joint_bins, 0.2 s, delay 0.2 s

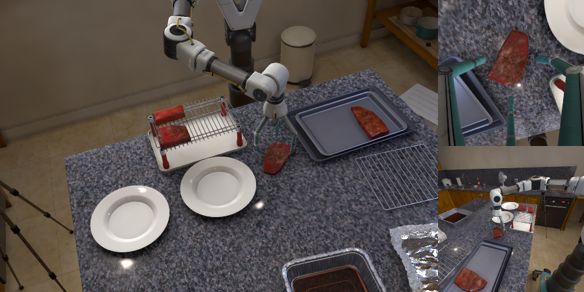R joints 88 17 -97 65 -91 78 5, 630 5 69, 7 3 -100, -73 -69 -7, 122, tips 0 -67 200, 58 33 200, -58 33 199. Torso joints 457. Base. Camera 1710 -300 1258, -68 6 -73, 16 98 -7

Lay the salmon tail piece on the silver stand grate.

124 126 127 123 127 125 125 174 128 130 128 126 127 128 130 127 128 128 128 128 128
